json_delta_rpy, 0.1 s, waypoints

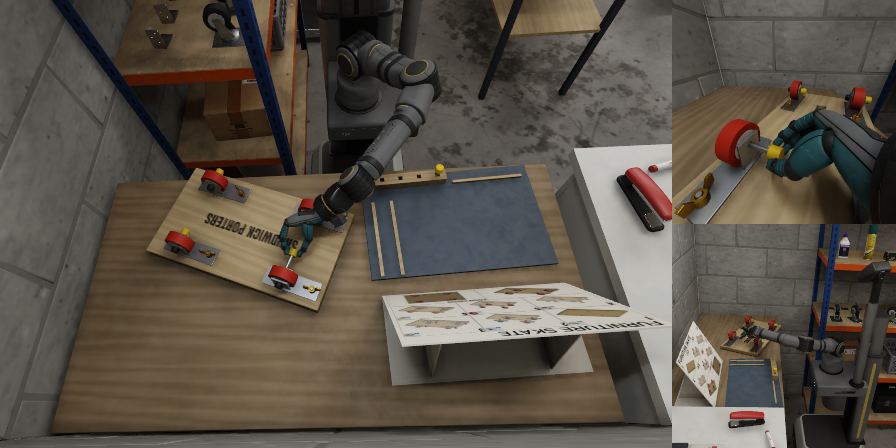R 632 -173 66, 66 -26 -70, -30 -95 7, 15, tips 12 24 104, 20 52 105, 5 50 105. Base. Camera 973 -34 890, -44 -4 -90, 1 100 -5

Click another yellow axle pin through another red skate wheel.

{"arm": {"position": {"x": -0.9, "y": 0.0, "z": 0.5}, "rotation": {"roll": 0.3, "pitch": 0.0, "yaw": -0.3}, "grip": 0.00, "thumb": {"thumb_x": 0.5, "thumb_y": 6.0, "thumb_z": -1.2}, "index": {"index_x": -0.7, "index_y": -3.8, "index_z": -1.1}, "middle": {"middle_x": 0.0, "middle_y": -2.0, "middle_z": -1.0}}, "base": {"forward": 0.2, "left": -0.1, "turn_left": 0.0}}
